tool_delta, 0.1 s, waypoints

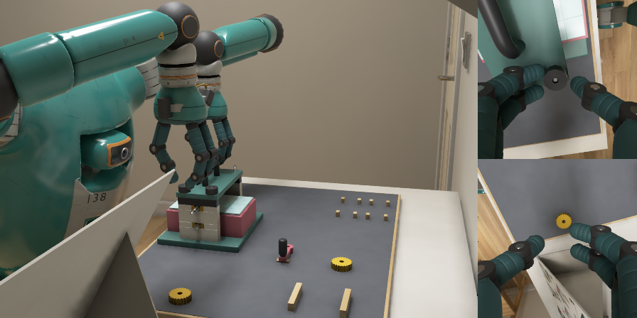R -95 275 886, 0 100 0, 86 0 -51, 24, tips 0 -21 146, 12 20 146, -12 20 147. L -71 335 1210, 0 100 0, -84 0 55, 25, tips 0 21 146, 12 -20 147, -12 -21 147. Base. Camera 1285, -1 27 96, 100 2 0

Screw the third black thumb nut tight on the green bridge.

R500499501500500500499t500500500i500500500m500500500 L501500500500500446499t500500500i500501500m500500500 B500500500
